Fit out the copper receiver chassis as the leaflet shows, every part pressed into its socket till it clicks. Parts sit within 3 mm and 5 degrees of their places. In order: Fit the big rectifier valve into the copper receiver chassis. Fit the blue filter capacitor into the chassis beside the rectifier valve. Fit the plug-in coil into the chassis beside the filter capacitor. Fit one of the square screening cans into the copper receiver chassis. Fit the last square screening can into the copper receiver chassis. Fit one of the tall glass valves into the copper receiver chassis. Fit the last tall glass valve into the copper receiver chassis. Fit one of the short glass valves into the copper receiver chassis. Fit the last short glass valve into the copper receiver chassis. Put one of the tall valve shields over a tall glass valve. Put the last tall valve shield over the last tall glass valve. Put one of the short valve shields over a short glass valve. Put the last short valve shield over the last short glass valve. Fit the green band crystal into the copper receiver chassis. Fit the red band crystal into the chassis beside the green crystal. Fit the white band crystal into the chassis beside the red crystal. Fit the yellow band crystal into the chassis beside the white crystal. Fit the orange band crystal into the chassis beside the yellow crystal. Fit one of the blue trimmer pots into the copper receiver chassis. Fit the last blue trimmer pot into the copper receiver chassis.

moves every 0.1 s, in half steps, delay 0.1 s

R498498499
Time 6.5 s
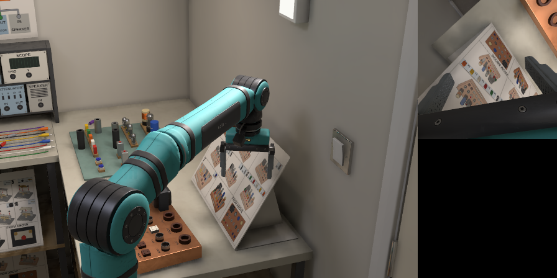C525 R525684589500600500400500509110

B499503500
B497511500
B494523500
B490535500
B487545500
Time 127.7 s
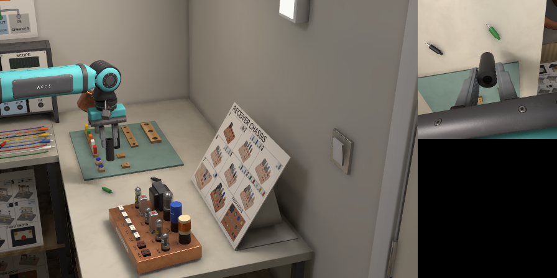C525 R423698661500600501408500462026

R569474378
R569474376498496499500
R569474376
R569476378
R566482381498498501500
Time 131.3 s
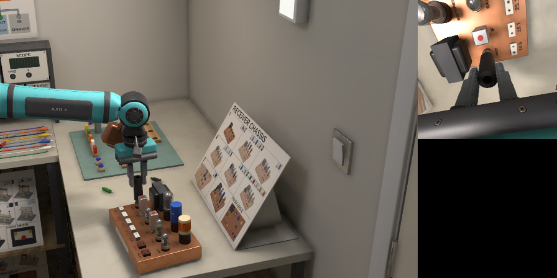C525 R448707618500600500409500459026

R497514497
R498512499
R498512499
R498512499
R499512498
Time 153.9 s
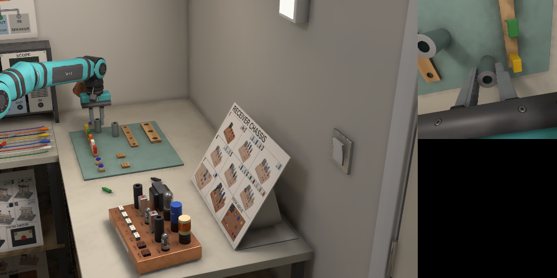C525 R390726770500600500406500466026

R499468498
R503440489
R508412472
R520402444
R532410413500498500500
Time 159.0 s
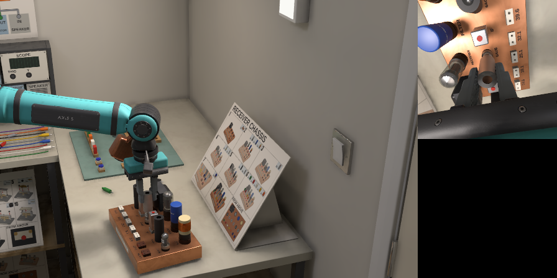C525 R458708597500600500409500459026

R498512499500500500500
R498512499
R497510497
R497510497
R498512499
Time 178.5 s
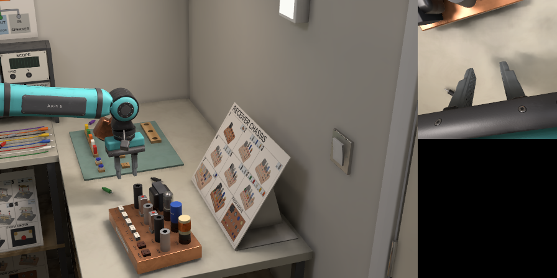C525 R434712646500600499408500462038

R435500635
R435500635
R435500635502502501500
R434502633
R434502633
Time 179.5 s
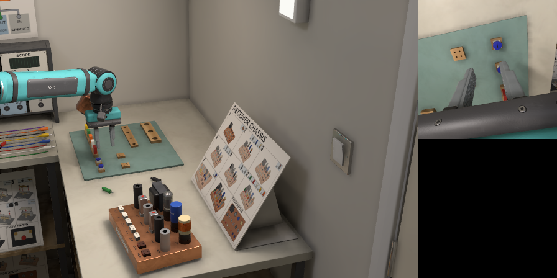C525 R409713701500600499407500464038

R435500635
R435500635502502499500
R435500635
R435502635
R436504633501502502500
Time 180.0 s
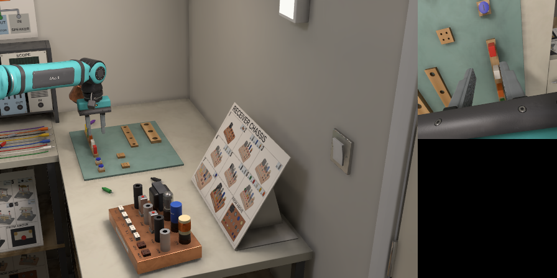C525 R396714729501600500406501465038

R437510630
R445518615
R457530586
R474532552
R487520525
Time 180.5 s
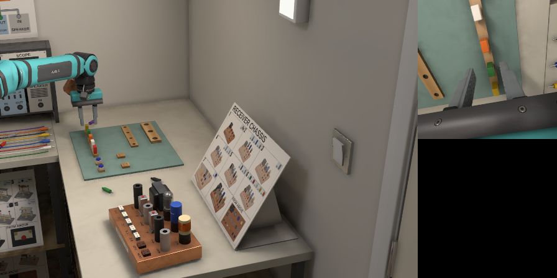C525 R385718752500600499406500466038

R495510510
hold
hold
hold
R497506497
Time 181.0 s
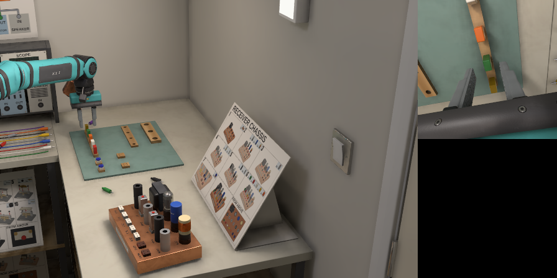C525 R384720754500600500406500466038

R497516497
R497528497
R498538499
R498538499
R498532499
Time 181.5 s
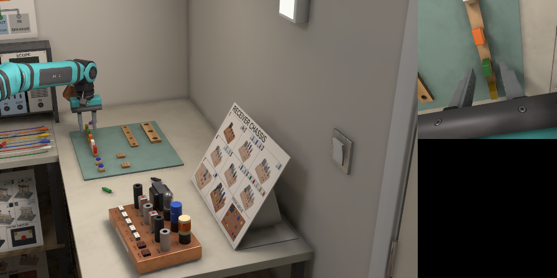C525 R384726754500600500406500466038

R498518499
hold
hold
hold
hold
R499496498502500499462
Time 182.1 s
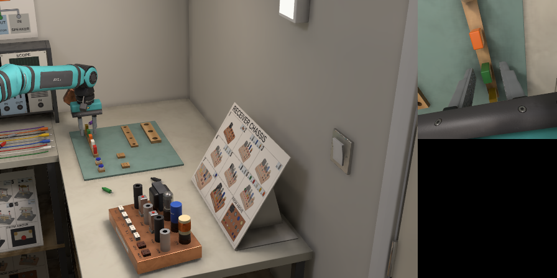C525 R384729754500600500406500466038

hold
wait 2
R498498499
hold
R498488499
R498470499
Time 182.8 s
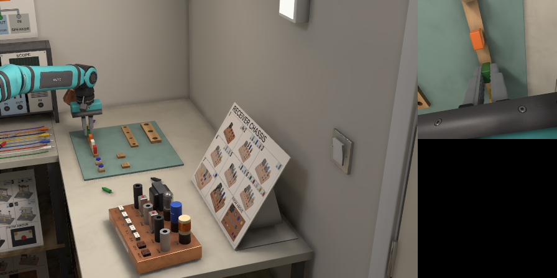C525 R384729754500600500406500466011

R502444487
R510418465
R522414435
R533430404500498500500
R543456380
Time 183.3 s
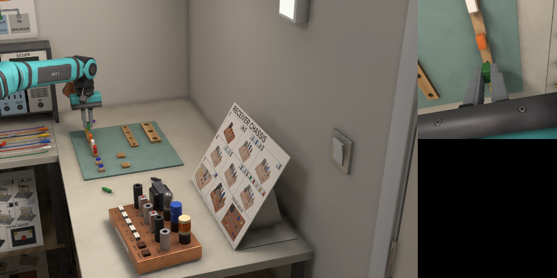C525 R386717748500600501406500466011

R547476366
R548486362498498499500
R547492360
R549494359498498499500
R549496359
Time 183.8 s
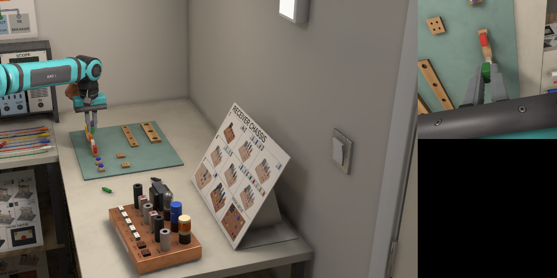C525 R396712721500600501407500464011

R549496359
R549496359499498498500
R549496359
R549496359498496499500
R549496359
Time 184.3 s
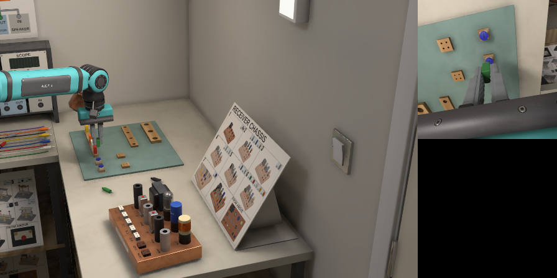C525 R406712693500600501407500463011

R549494359
R549496359500498500500
R549494359
R551496359499498498500
R551496359498498499500
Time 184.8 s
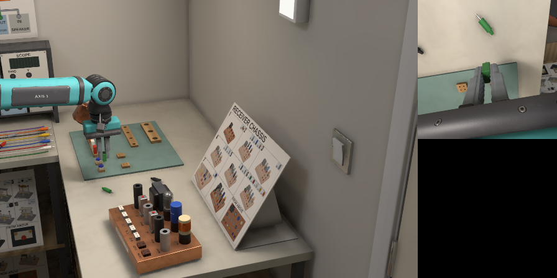C525 R416711665499600501408500461011

R551494359
R551496359498498499500
R550496357498498499500
R548496358
R549500359498498499500
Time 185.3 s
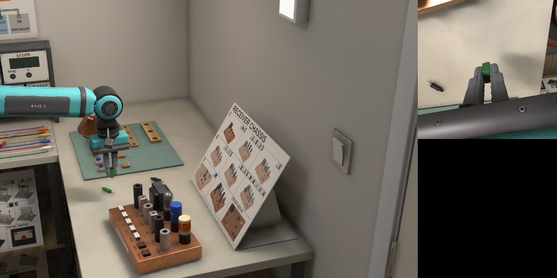C525 R427711636500600501408500460011

R547508366
R541520387498498499500
R528532420
R515532454
R506522477
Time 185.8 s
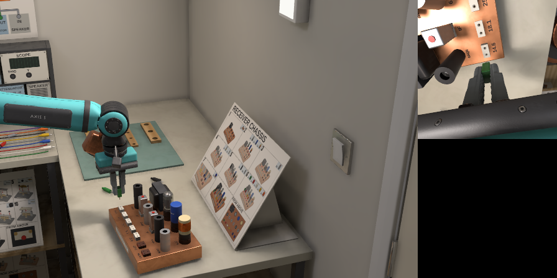C525 R435714614500600501409500459011

hold
hold
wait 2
R499500498
R499504498
R499508498
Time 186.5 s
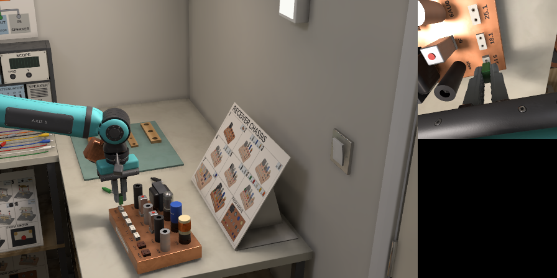C525 R436717612500600500409500459011

R498510499
R498512499
R498512499
R498512499
R499512498
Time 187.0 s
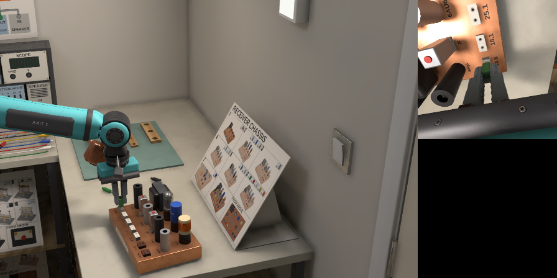C525 R436719612500600500409500459011

R498512499
R499514498
R499518498
R499522498
R499526498
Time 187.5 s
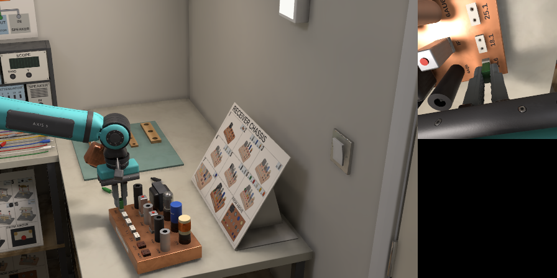C525 R436720612500600500409500459011

R499532498
R499498498
hold
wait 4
R499498498500500500515
hold
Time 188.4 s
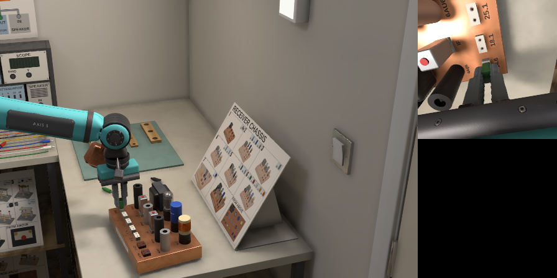C525 R436720612500600500409500459011

hold
hold
R496492499
R496476501
R490464516
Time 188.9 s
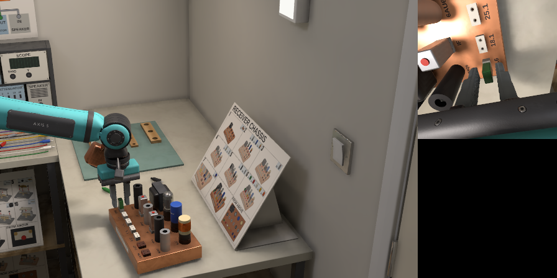C525 R436720612500600500409500459026

R479460548
R466466581500502500500
R458478607
R453488621
R451496626502502499500
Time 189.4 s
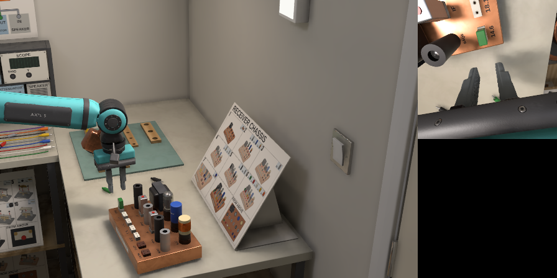C525 R430714628500600499408500460026

R449498628502504501500
R449500628
R447500629
R447500629502502499500
R447500629502502499500
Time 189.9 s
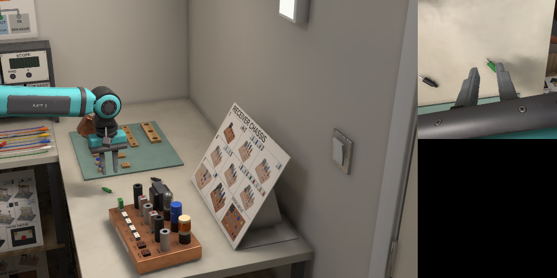C525 R420714655500600499408500462026

R450500630502504499500
R450500630
R450500630
R449498628502502501500
R450500630502502501500
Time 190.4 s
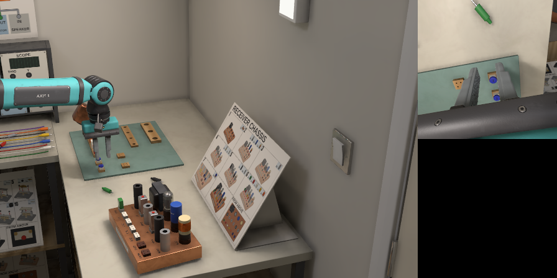C525 R410714681501600499407500463026

R449500628502504501500
R450502630
R449504628
R452510623502502501500
R458516607
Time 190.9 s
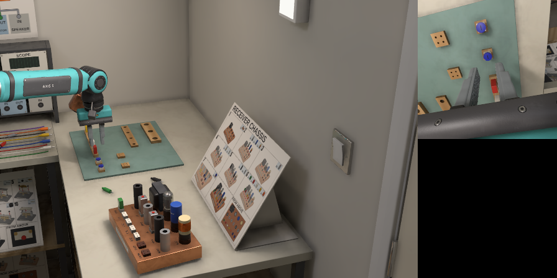C525 R401715708500600500406500465026

R468526579
R479528548500502500500
R490520522
R494510508
hold
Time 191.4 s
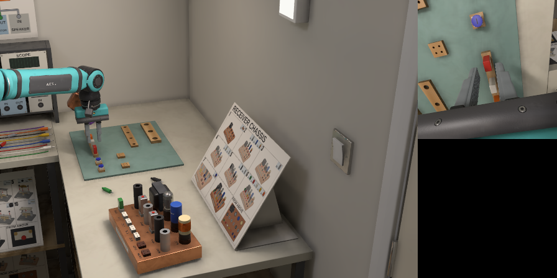C525 R397720718500600499406500466026

hold
hold
R499506498
R499516498
R499530498
R498540499
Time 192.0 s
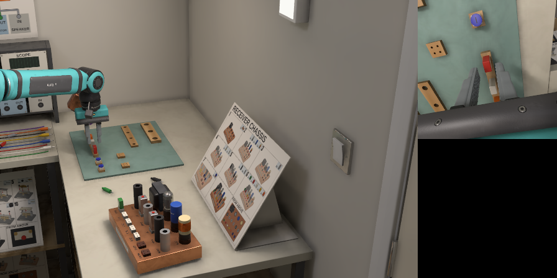C525 R397722719500600500406500466026

R498538499
R498532499
R498518499502500499500
hold
hold
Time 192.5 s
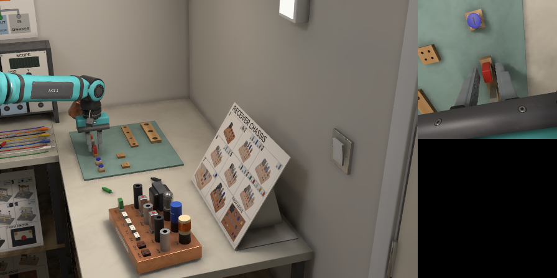C525 R397729719500600500406500466026

hold
R499498498500500500474
hold
hold
hold
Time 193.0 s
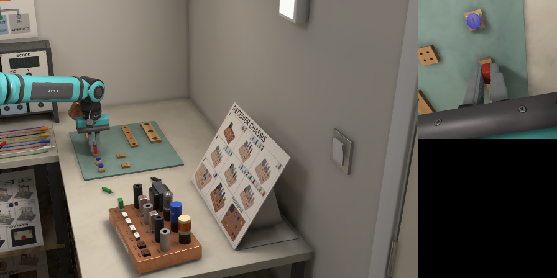C525 R397729719500600500406500466011

R498494499
R497478497
R501460489
R511444461
R525440425500498500500
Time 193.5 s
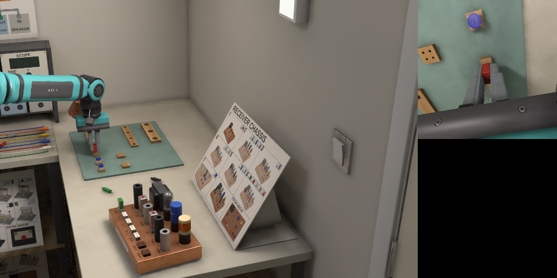C525 R397725718500600500406500466011

R537448395
R545456373
R549466366500498500500
R550468361
R550470361498496499500
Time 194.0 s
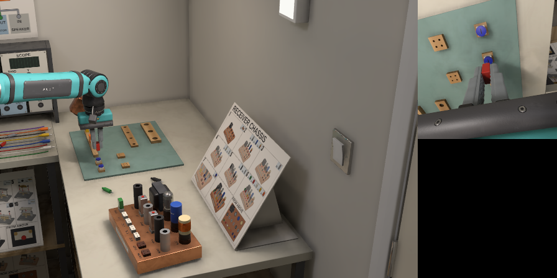C525 R405716696500600501406500465011

R550472361
R550470361
R550472361498498499500
R549470359
R549472359498498499500
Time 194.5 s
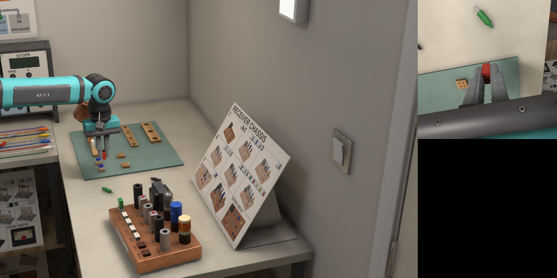C525 R416711668500600501407500463011

R551472359498498499500
R551472359
R551472361498498499500
R549470359498498501500
R549470359498496501500
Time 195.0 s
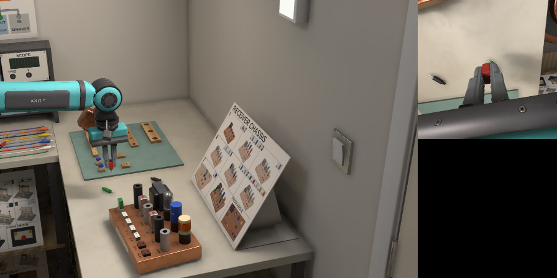C525 R426705640500600501408500462011

R549472359
R551484361498498499500
R548502364498498499500
R542538385
R531570411498498499500
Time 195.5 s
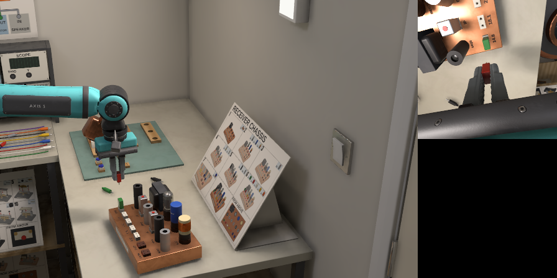C525 R436702612500600501408500460011

R518582444
R508574470
R502546487
hold
hold
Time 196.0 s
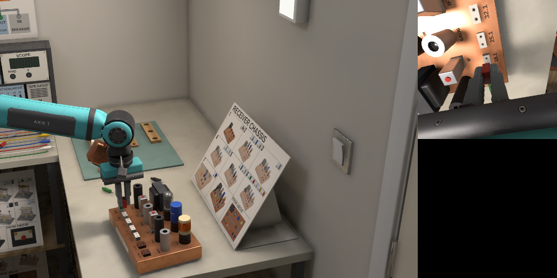C525 R440716603500600500409500459011

hold
hold
R498500499
R498502499
R498506499
R498510499
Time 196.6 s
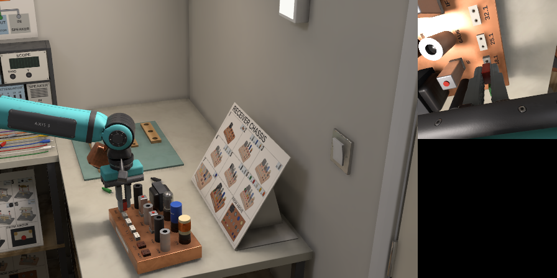C525 R440717603500600500409500459011

R498512499
R498510499
R498510499
R498510499
R499510498
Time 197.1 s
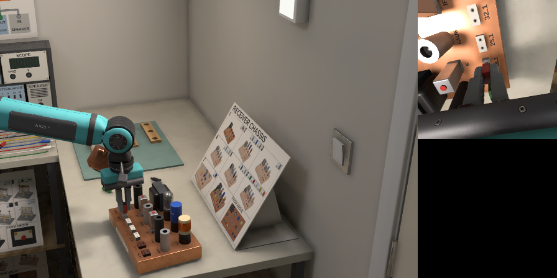C525 R440719603500600500409500459011

R499510498
R499512498
R498514499
R498518499
R498522499
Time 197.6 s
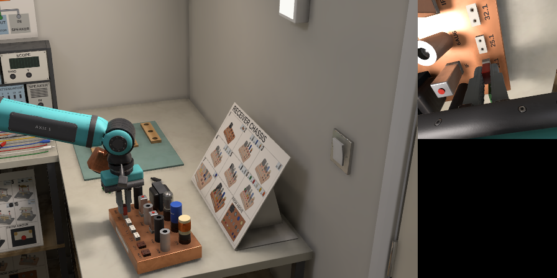C525 R440721603500600500409500459011

R499524498
R499530498
R499498498
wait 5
R499498498500500500515
hold
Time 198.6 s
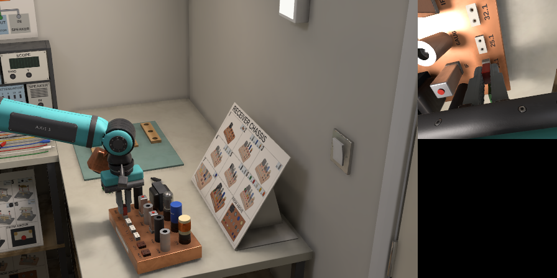C525 R440721603500600500409500459015

R498498499
hold
R496494499
R496480501
R491466511
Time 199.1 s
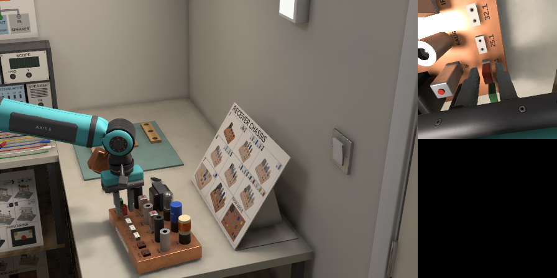C525 R440720603500600500409500459026

R479460540
R462464572
R449474599
R441484614500502500500
R439494621
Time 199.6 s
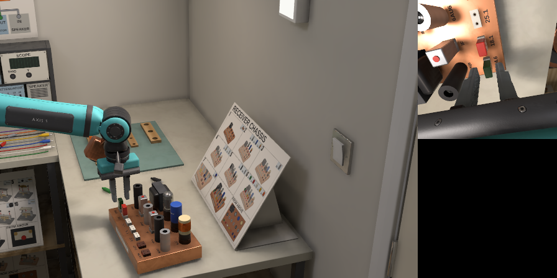C525 R434714615500600499409500459026

R438498624502502499500
R438500624502502499500
R436498624
R436500624502502501500
R436500624502502501500
